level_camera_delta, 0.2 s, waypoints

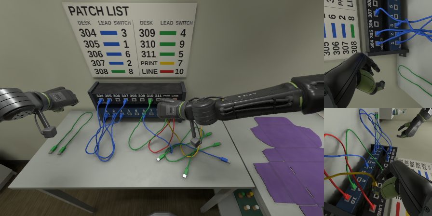R 19 372 400, -1 61 80, -100 1 -2, 2, tips 15 34 124, 16 57 125, 7 45 64, -10 42 56, -22 42 51. L -405 341 390, -55 71 44, -62 0 -78, 16, tips 15 -25 124, 15 -68 125, 6 -44 74, -10 -40 66, -22 -39 59. Base. Head 0 42. Camera 1352, 0 67 75, 100 0 0

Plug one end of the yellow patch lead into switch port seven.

R494540511500499501498t502518494i503483493m500500500r500500500l501499500 L500500500500500500499t500500500i499500500m500500500r500500500l500500500
